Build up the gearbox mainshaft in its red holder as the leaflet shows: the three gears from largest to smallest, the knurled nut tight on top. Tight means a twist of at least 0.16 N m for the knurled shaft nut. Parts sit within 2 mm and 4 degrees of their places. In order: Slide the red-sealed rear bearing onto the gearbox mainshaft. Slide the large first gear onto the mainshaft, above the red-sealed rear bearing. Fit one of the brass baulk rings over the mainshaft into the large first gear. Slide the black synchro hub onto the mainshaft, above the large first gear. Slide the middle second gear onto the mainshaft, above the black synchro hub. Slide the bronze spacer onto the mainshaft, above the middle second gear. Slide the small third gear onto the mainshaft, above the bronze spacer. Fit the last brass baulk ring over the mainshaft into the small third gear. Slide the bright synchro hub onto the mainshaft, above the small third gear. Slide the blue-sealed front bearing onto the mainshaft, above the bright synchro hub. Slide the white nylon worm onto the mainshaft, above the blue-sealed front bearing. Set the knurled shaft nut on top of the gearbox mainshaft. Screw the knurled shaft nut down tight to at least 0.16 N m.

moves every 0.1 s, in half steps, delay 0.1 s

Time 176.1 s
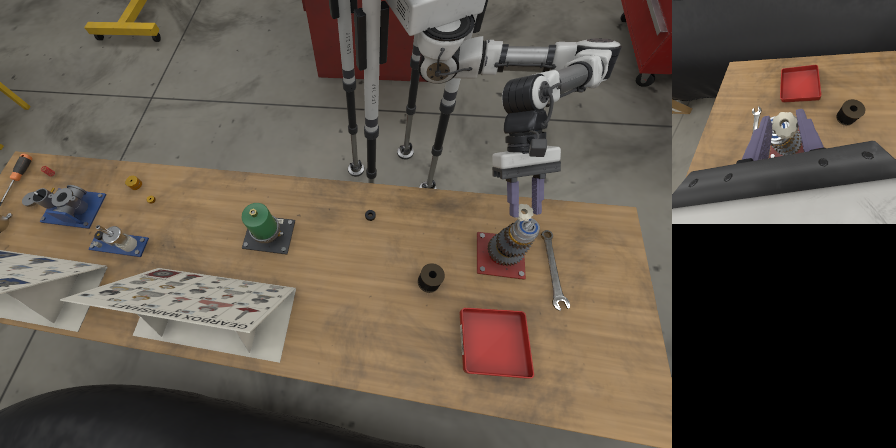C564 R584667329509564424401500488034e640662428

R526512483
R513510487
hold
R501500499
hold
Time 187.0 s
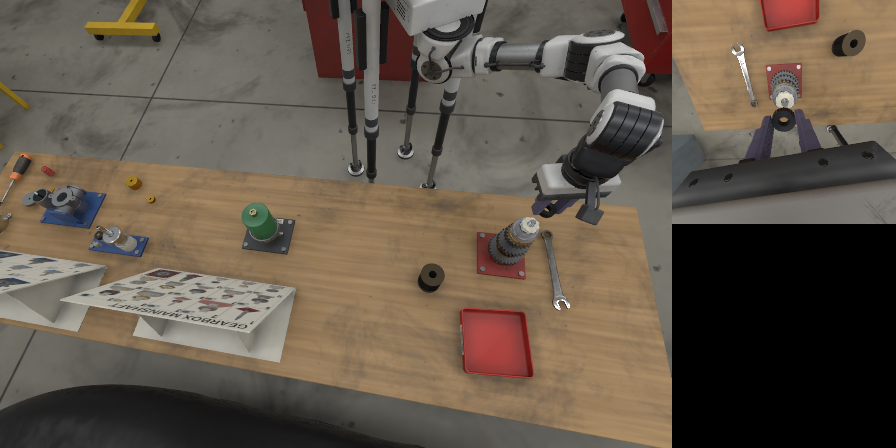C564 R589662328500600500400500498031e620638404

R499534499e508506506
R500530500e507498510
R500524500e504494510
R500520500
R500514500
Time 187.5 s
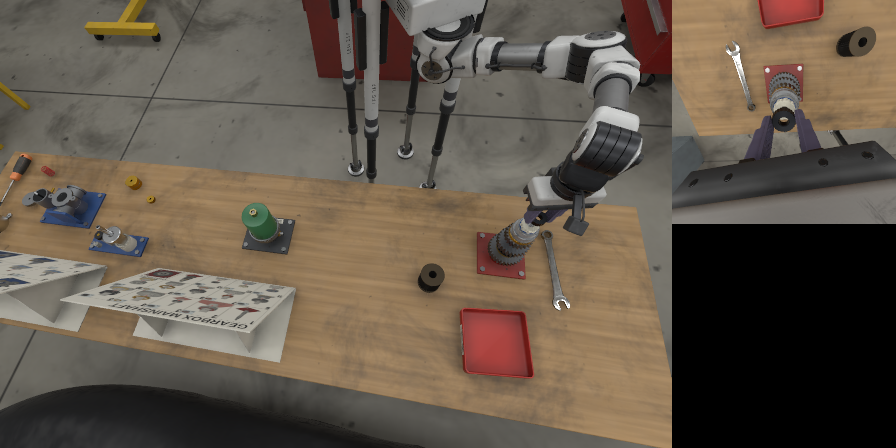C564 R588670328500600500400500498031e622640406

R500512500
R500510500
R500510500
R500508500
hold
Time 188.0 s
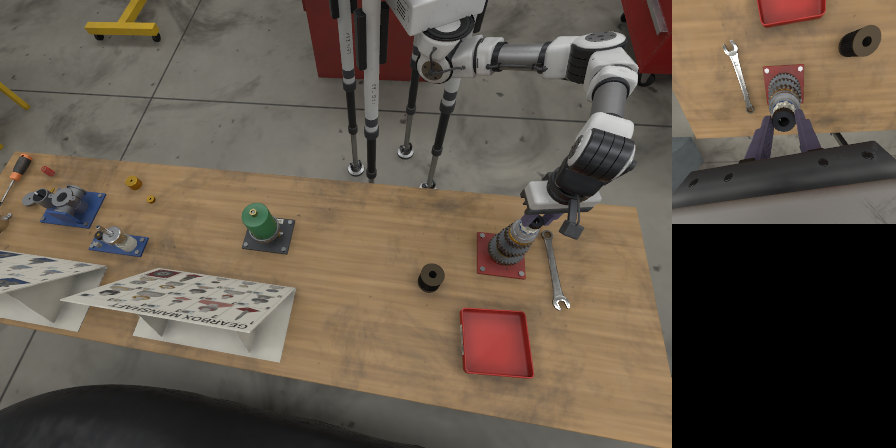C564 R588674328500600500400500498031e623641406

hold
R500506500
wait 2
R500502500
R500500500
R500498503
R497500506
R499502504
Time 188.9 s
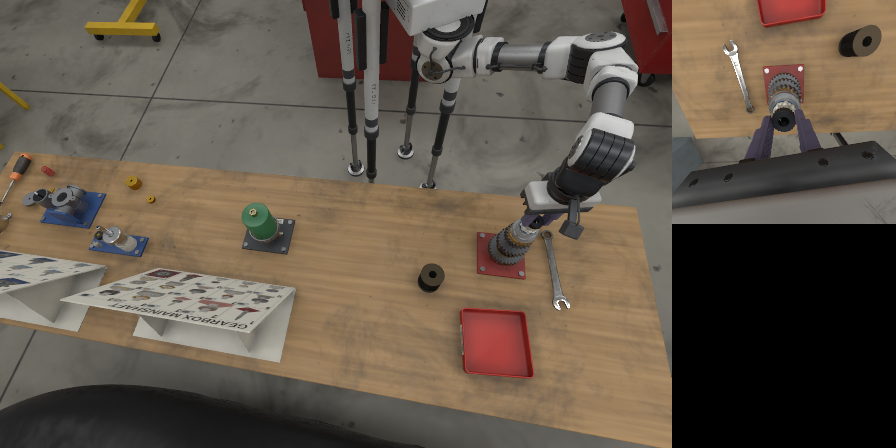C564 R588674328500600500400500498030e623641406

R499506501
R500508500
R500508500
hold
R499504499
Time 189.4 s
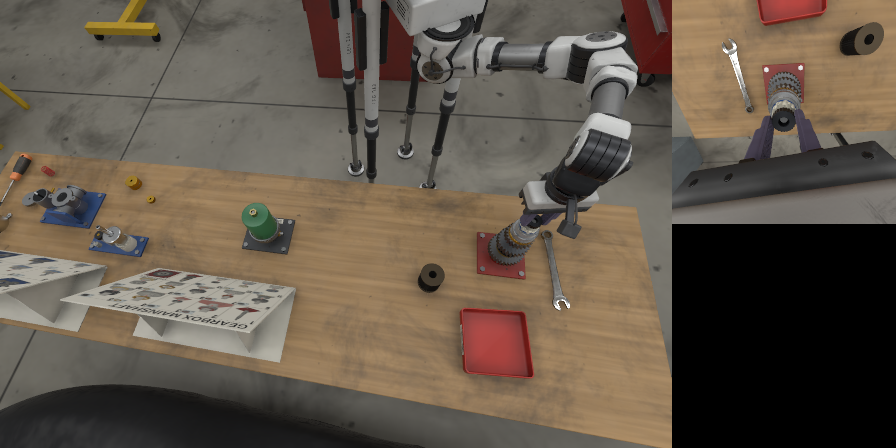C564 R588675328500600500400500498030e624642407

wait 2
R499504499501546501500
R500504500501590501500
R500504500500608500500e501502499
R499504499500610500500
R497502500500610500500
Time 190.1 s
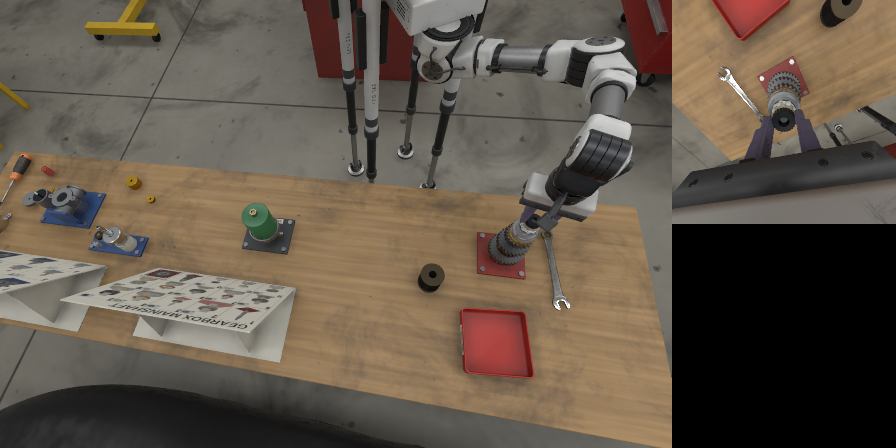C564 R588675328500600500413500549030e624643406

R497502500500610500500e499498499
R499502501501610499500e497488503
R499502501501610499500
R499502501500610500500e500500500
R499502501501610501500e499492504
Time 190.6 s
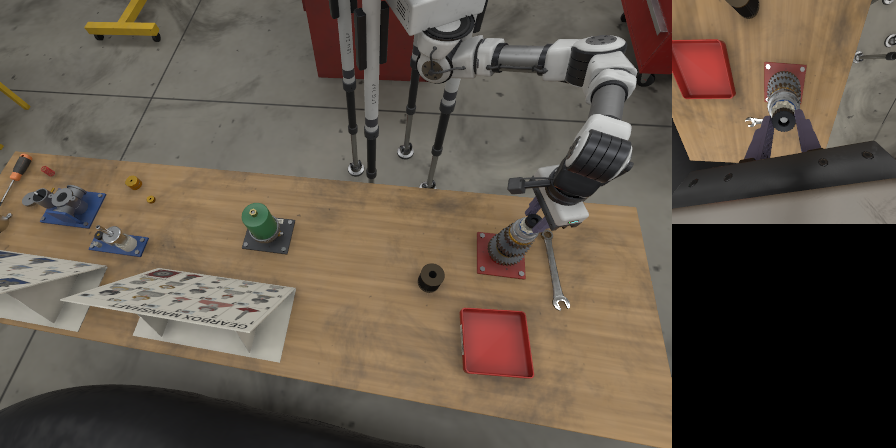C564 R588675328500600500496500600030e624644406

R499502501501608499500
R499502501501608499500e501502501
R499502501503610500500e500496503
R499502501503610500500
R499500501501610499500
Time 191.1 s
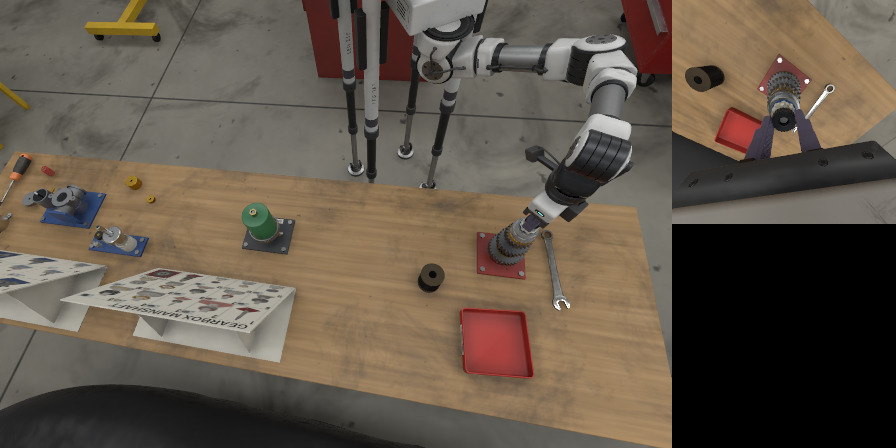C564 R588675328500600499583500556030e624643406

R499500501501606499500
R499500501501582499500
R499500501501554499500
R499500501501528499500
hold
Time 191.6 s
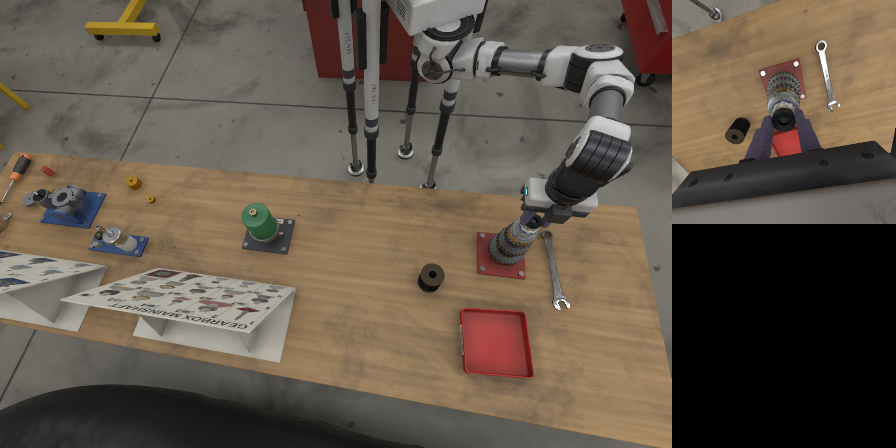C564 R588675328500600500597500478030e624647404

hold
R499500501500500500511
hold
hold
hold
hold
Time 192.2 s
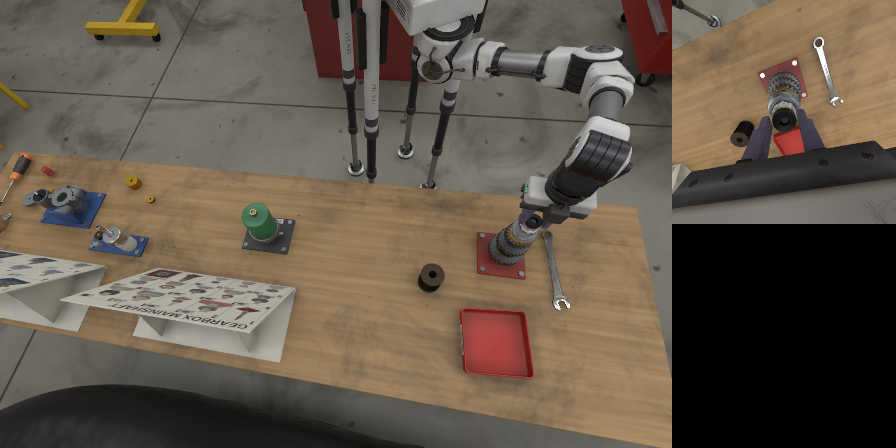C564 R588675328500600500596500473041e624647404

hold
R501500501500492500500
R500500500500454500500
R500500500500412500500
R500498500500392500500
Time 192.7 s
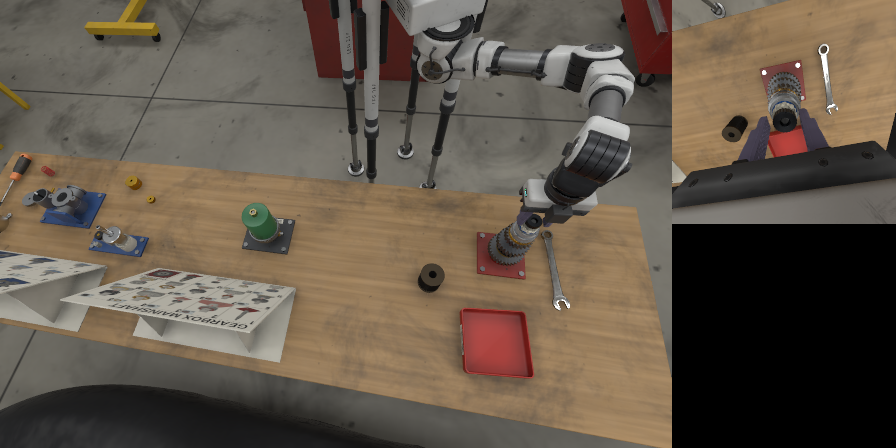C564 R588675328500600500600500497041e624647404

R501498501500388500500
R500498500500388500500
R500500500500388500500
R500500500499388501500
R501498501499388501500
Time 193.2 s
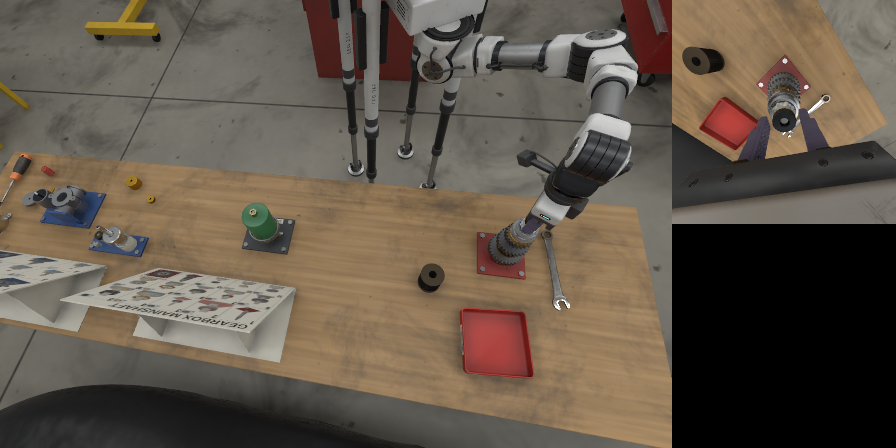C564 R588675328500600500553500585041e623640407

R503498500500388500500e491466514
R501500499500388500500
R499500499500390500500e497492503
R499500501499390501500
R500502500499388501500e501502501
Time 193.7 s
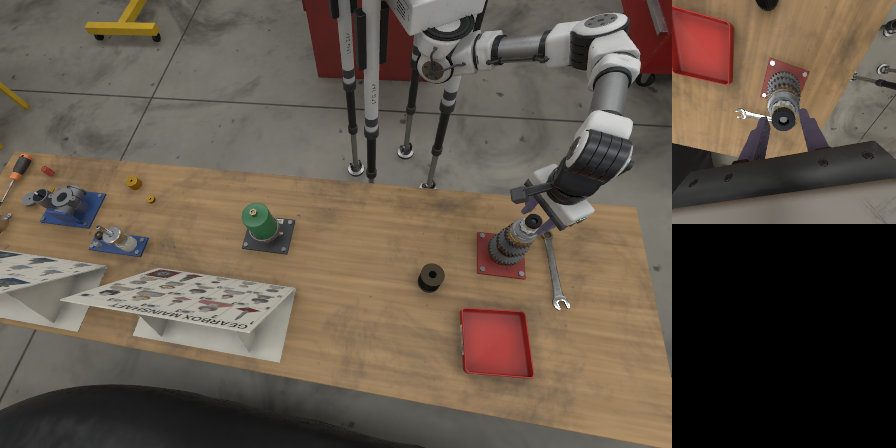C564 R588675328500600500453500588041e622634409

R500498500500388500500e501504499
R500500500500390500500e499498499
R500500500500390500500e501502499
R500500500500388500500
R499500499500388500500e501504499
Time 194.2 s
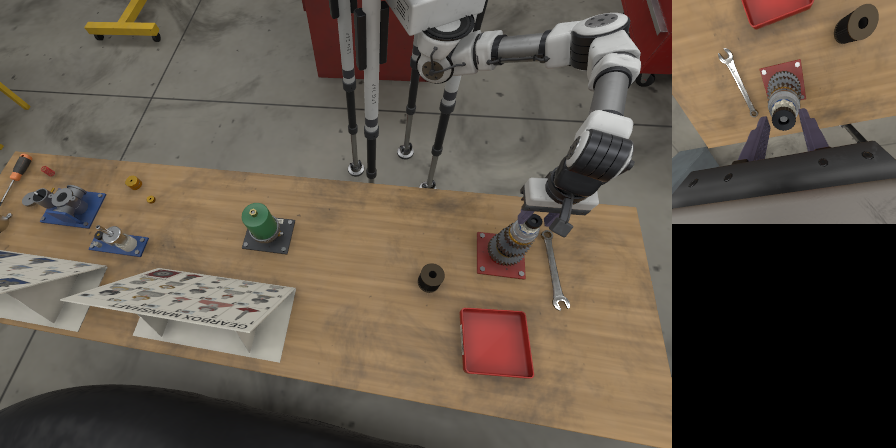C564 R588675329500600500401500514041e622634409

R500500500500388500500
R500502500500388500500e501504501
R500498500499388499500e501504499
R500500500500390500500e500500500
R500500500500390500500e500502500
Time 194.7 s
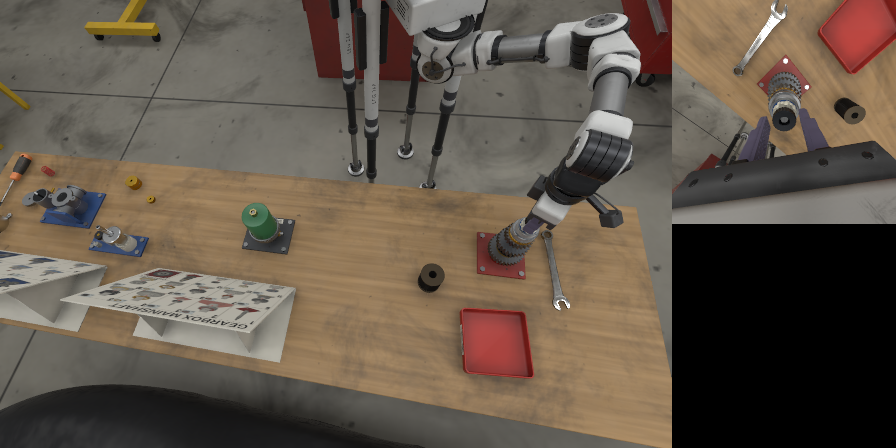C564 R588675328500600500447500415041e622634409

R500500500500388500500
R500500500500388500500e501504499
R500500500500392500500
R500502500500416500500e499494504
R500500500500444500500
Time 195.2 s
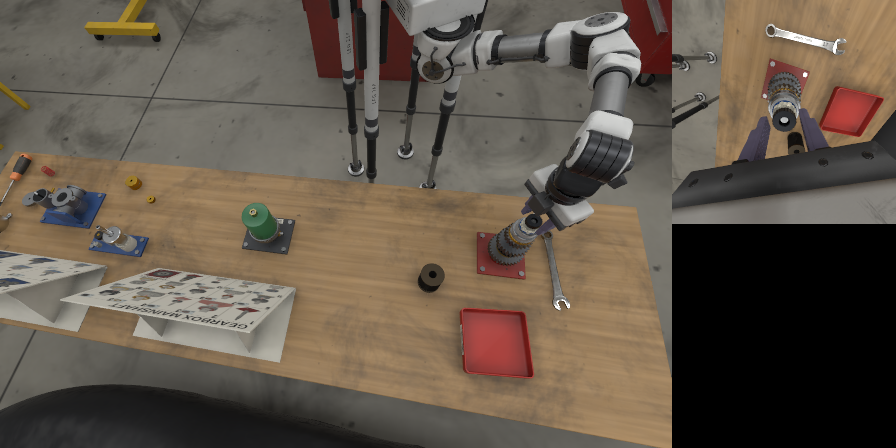C564 R588675328500600500544500410041e622634410

R500500500500472500500
hold
hold
R500498500500500500460
hold
R500500500
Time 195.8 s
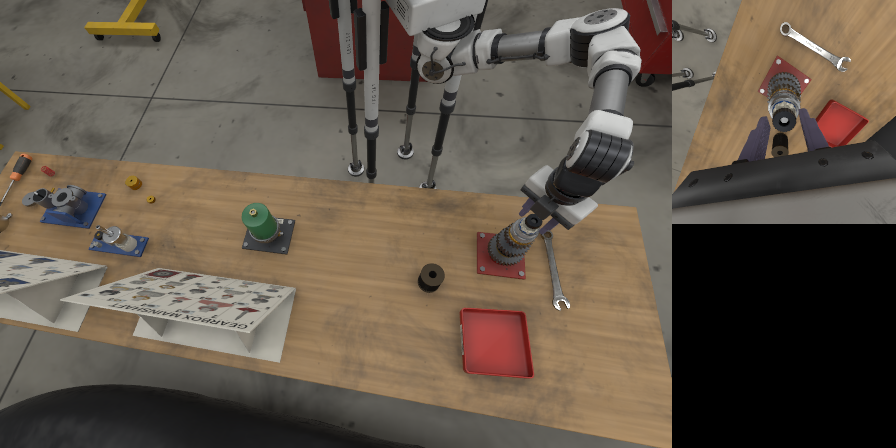C564 R588675328500600500559500420041e621632410

hold
hold
hold
R500500500500508500500
R500500500500548500500
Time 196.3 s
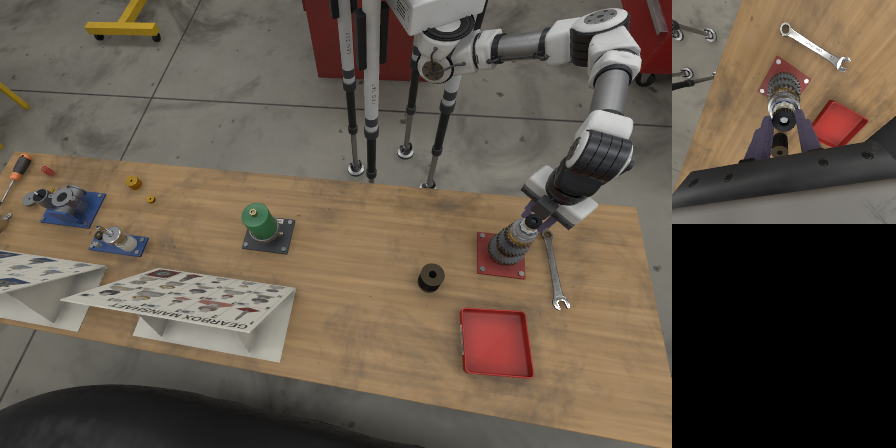C564 R588675328500600500560500420031e621632410

R499500501500588500500
R499500501500608500500
R499500501500612500500
R499500501500612500500
R499500501500612500500
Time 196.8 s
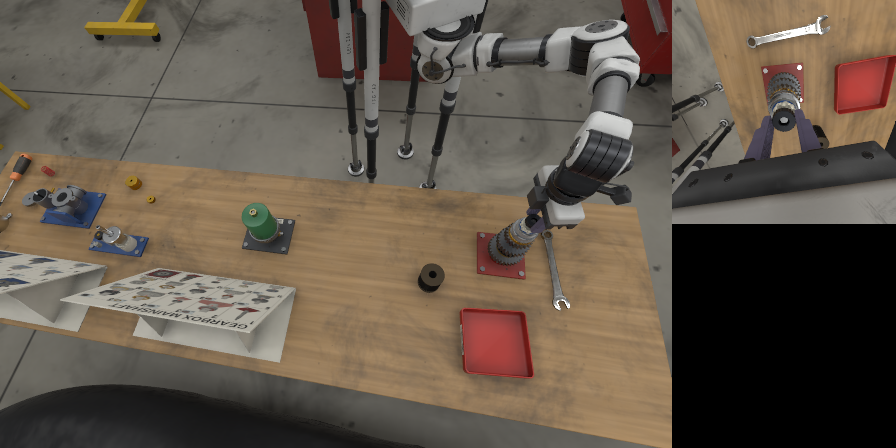C564 R588675328500600500488500401031e623637408

R499500501500612500500
R499500501501612499500
R499500501503612500500e501508499
R499500501503612500500
R499500501500612500500
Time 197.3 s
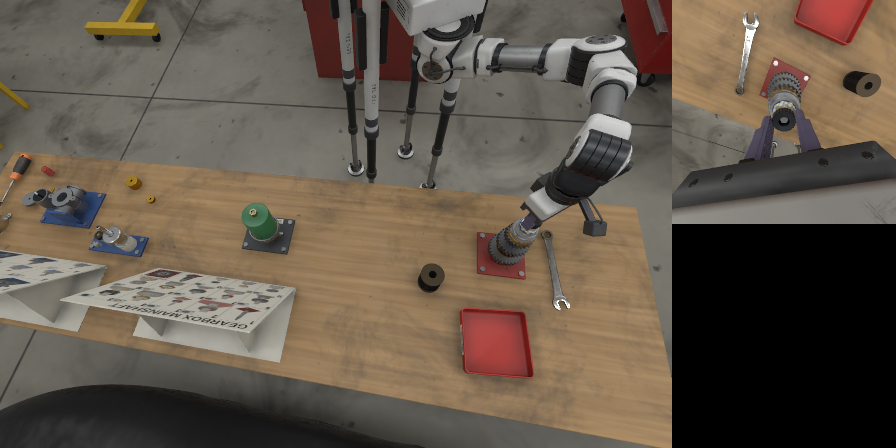C564 R588675328500600500412500452031e624642406

R499500501500612500500e500494503
R499500501500610500500
R499500501501610499500
R499500501501612499500e499494501
R499500501500612500500
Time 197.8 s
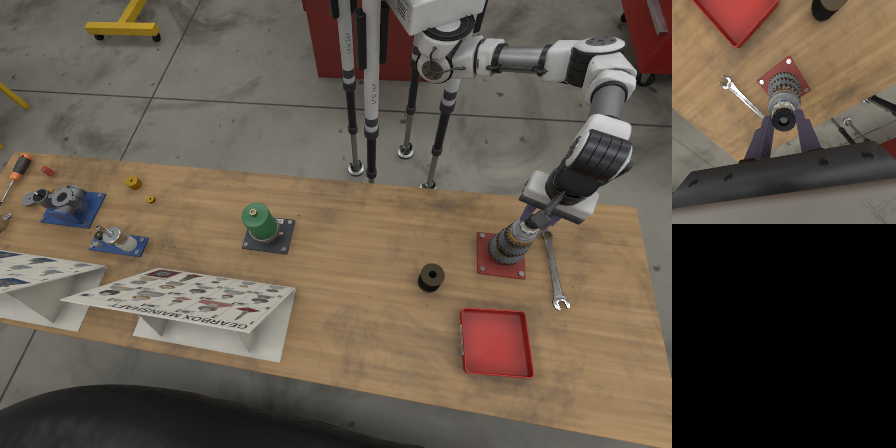C564 R588675328500600500420500560031e624644405

R499500501500612500500e501506499
R499500501503612500500e497494503
R499500501501612499500
R499500501500612500500e501508496
R499500501501612501500e500494503
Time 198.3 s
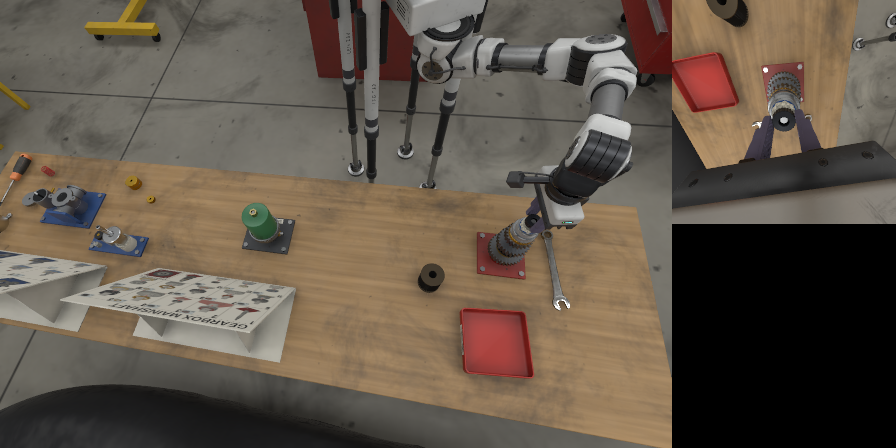C564 R588675328500600500512500599031e624643406

R499500501503612500500
R500500500501612499500e500506497
R500500500500612500500e500496503
R500500500500612500500
R500500500500606500500e501508496
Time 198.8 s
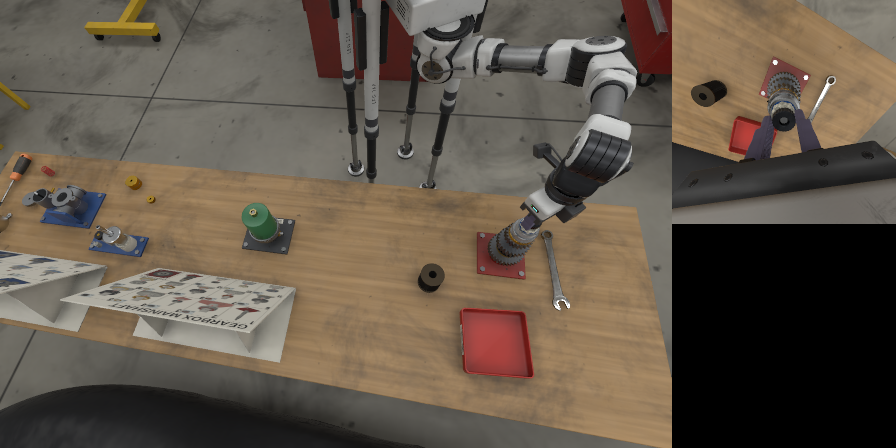C564 R588675328500600500588500548030e624643406

R499500501500584500500
R499500501500556500500
R499500501501528499500
R499500501501510499500
hold
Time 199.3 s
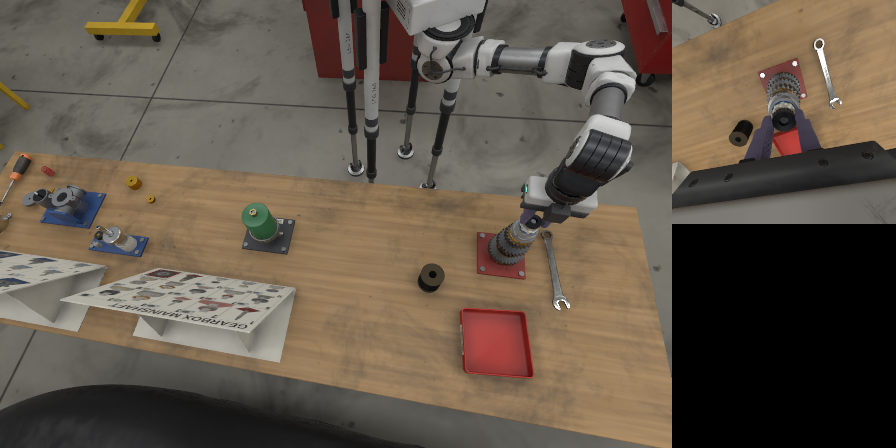C564 R588675328500600500597500474030e624645405

hold
R499500501500498500511
hold
hold
hold
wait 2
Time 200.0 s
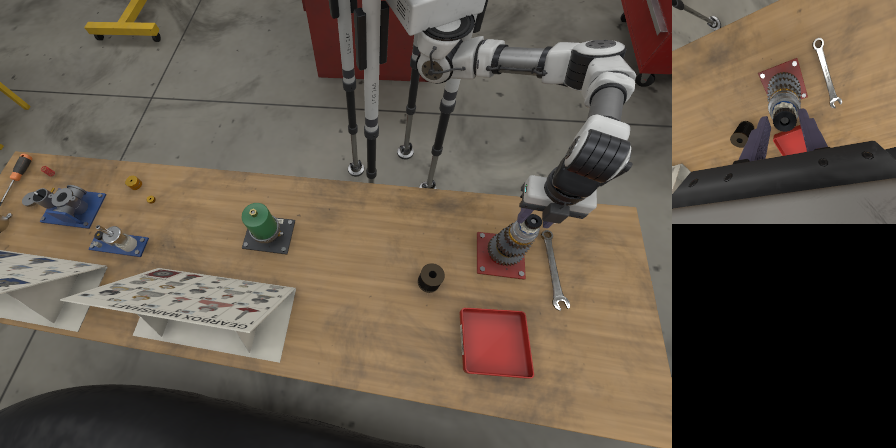C564 R588675329500600500596500473041e624645405

R501500499500492500500
R501500499500454500500
R500500500500412500500
R500500500499392501500
R500500500499388501500
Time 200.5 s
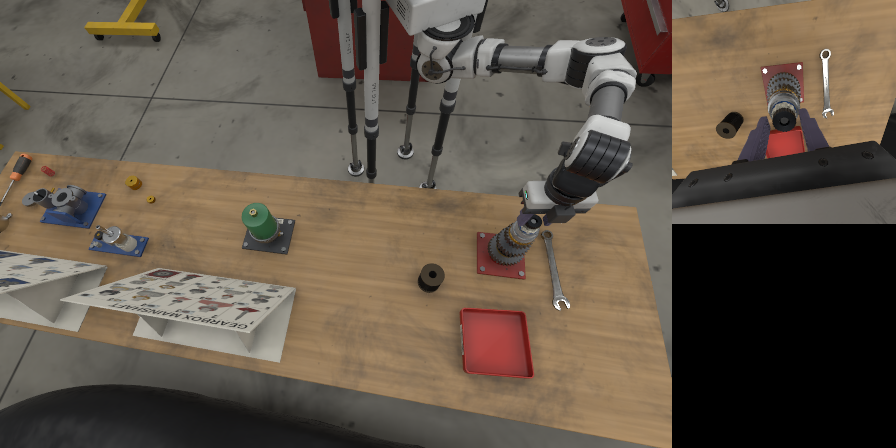C564 R588675328500600500600500507041e624643406

R500500500500388500500
R500500500500388500500
R501500499500388500500
R501500501499388501500
R500498500499388501500
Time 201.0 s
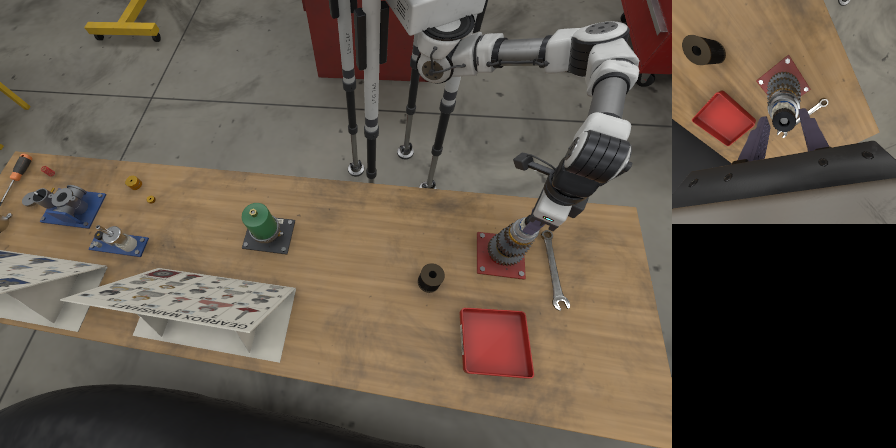C564 R588675328500600500544499590041e623637408

R500500500500390500500e497492503
R500500500500390500500
R500502500500388500500e501506499
R500498500500388500500
R500500500499388501500e501502501
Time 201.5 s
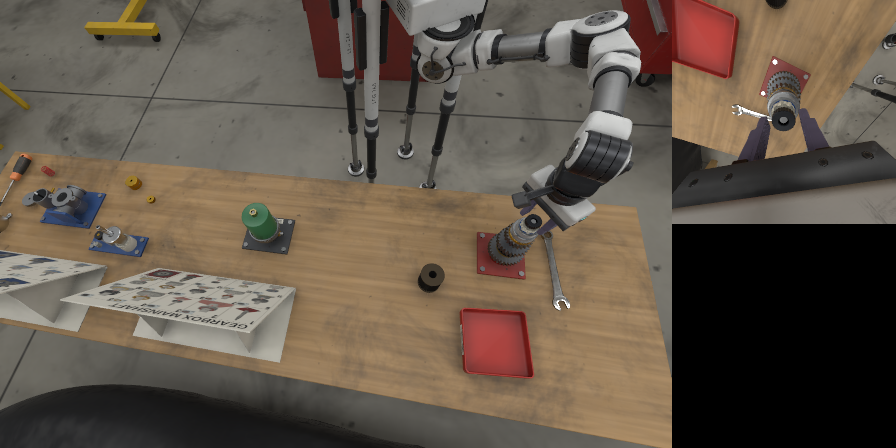C564 R588675328500600500444500583041e622634409

R500500500499388501500e501502501
R500500500500390500500e500500500
R500500500500390500500e501502499
R500500500500388500500
R500500500500388500500e501504499
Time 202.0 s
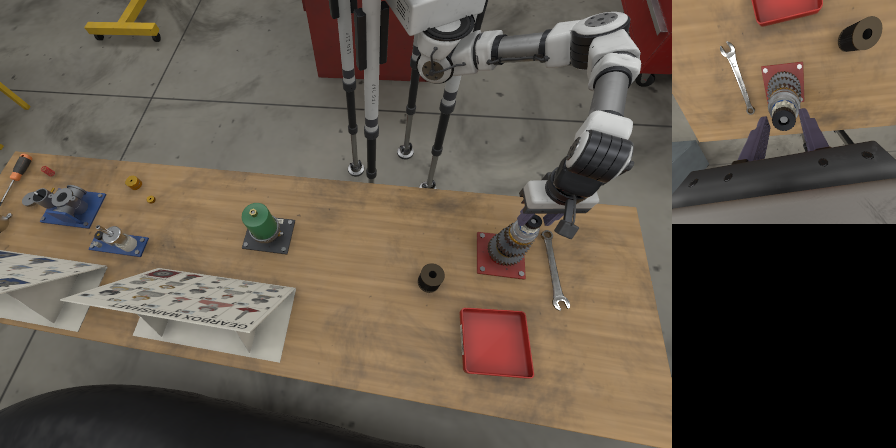C564 R588675328500600500400500493041e622634410

R500500500500388500500
R500502500500388500500e503510497
R501500501500388500500
R500500500500390500500e501504499
R500498500500390500500e501504499
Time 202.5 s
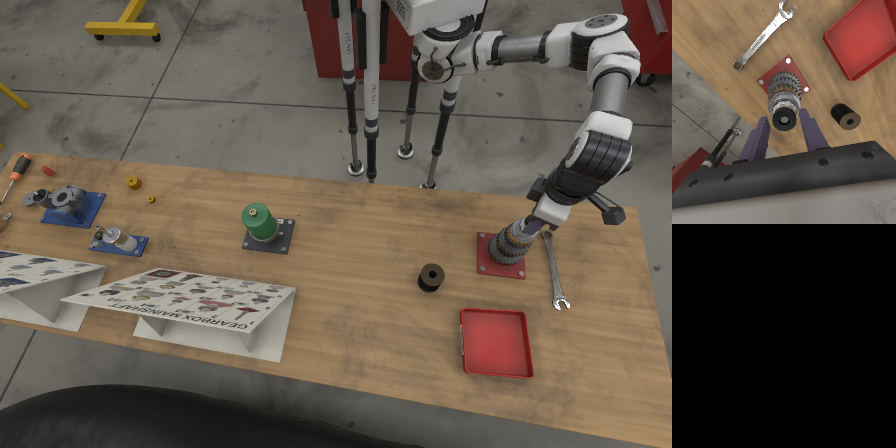C564 R588675329500600500447500415041e622634410

R500500500500388500500
R500500500500392500500e497490503
R500500500500416500500e503508497
R500500500500444500500
R500500500500472500500
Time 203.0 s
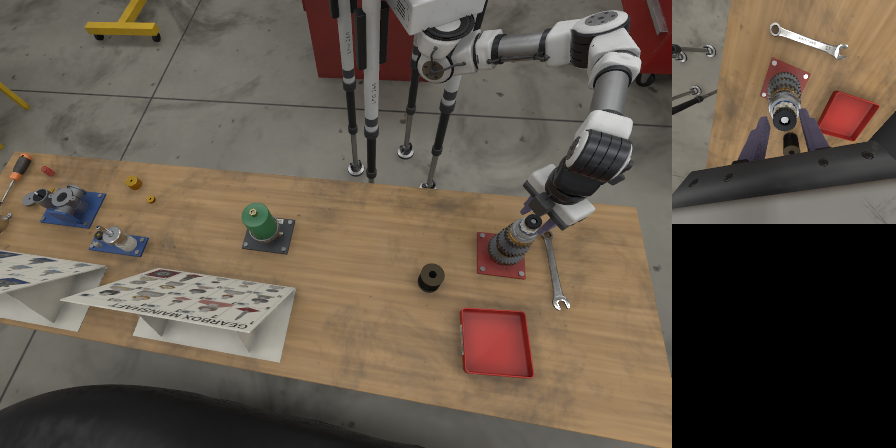C564 R588675329500600500544500410041e622634410

hold
hold
R501502499500500500460
hold
R500500500
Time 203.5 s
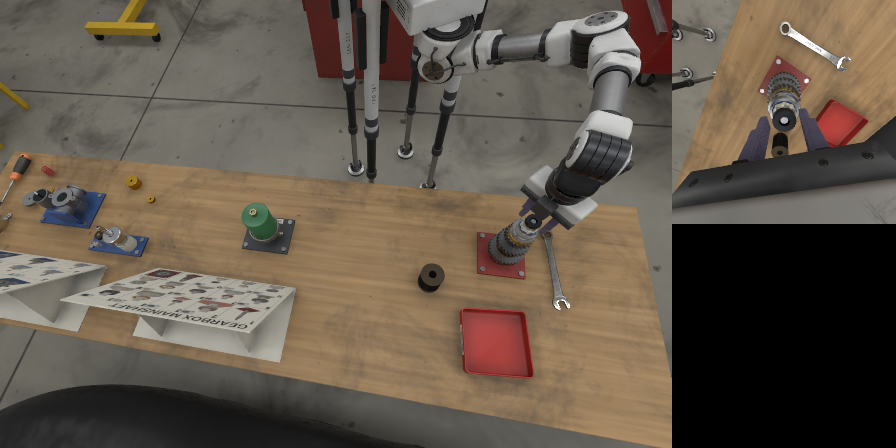C564 R588675328500600500559500420041e622633410

hold
hold
hold
R500500500500508500500
R500500500500548500500
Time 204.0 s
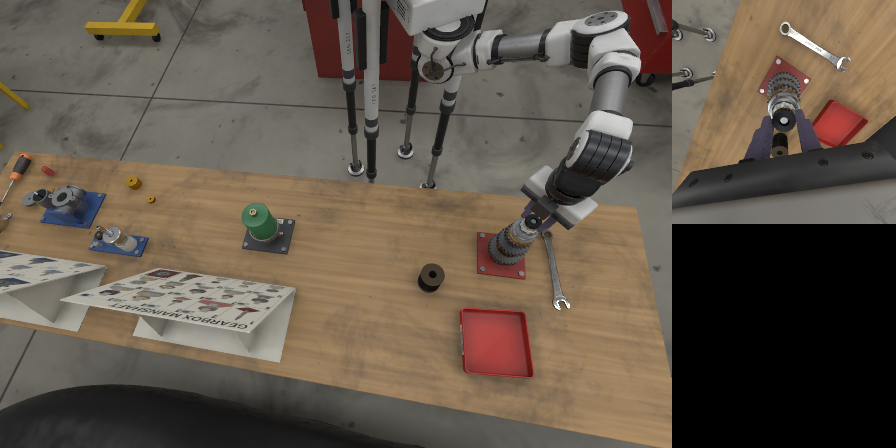C564 R588675328500600500559500419031e622633410

R499500501500588500500
R499500501500608500500
R499500501501612499500
R499500501501612499500
R499500501500612500500e507532487
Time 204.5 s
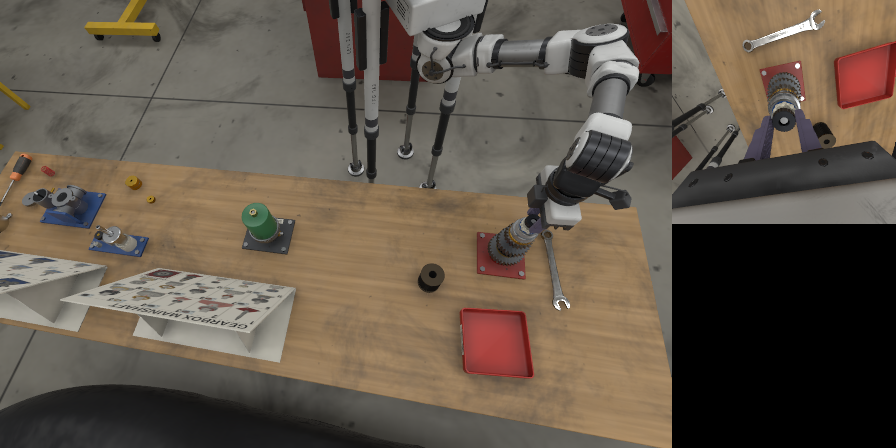C564 R588675328500600500477500403031e623638408

R499500501501612501500
R499500501501612501500e501510496
R499500501500612500500e499496501
R499500501501612499500
R499500501501612499500e500500500
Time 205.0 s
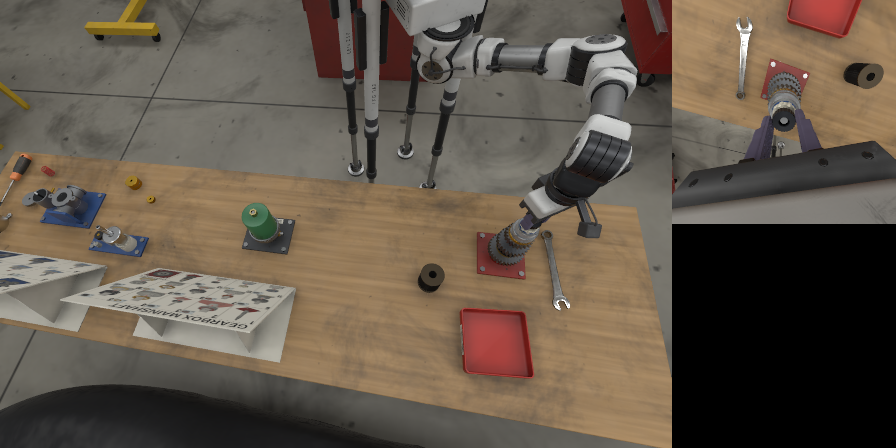C564 R588675328500600500408500461031e624643406

R499500501500610500500e500494503
R499500501500610500500
R500500503501612499500e500500500
R500500503501612499500e499492501
R500500503501612499500
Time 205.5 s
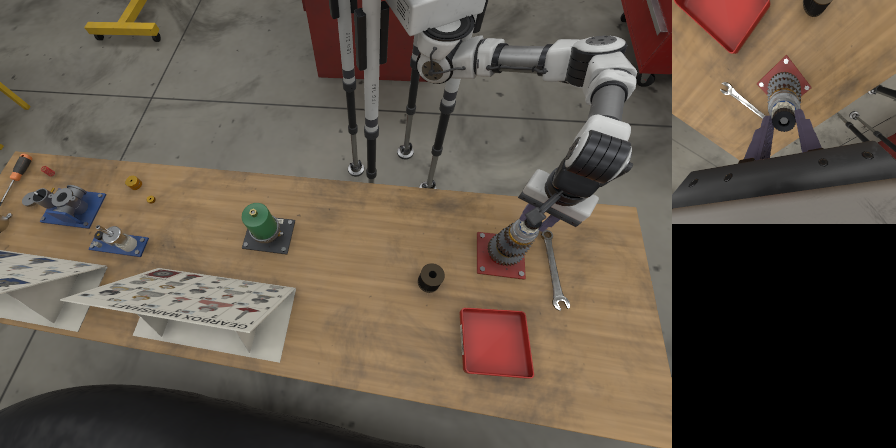C564 R588675328500600500427500568031e624643406

R499500501500612500500e500500500
R499500501500612500500e499494501
R499500501501612499500
R501500501501612499500e500500500
R500500500500612500500e500494503
